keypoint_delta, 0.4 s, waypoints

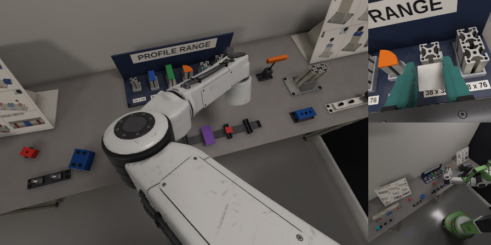R 106 542 436, -20 58 79, 97 0 25, 37. Base. Camera 653, 0 93 36, 100 0 0

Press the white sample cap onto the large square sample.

R489503547510497504488497499 B500500500
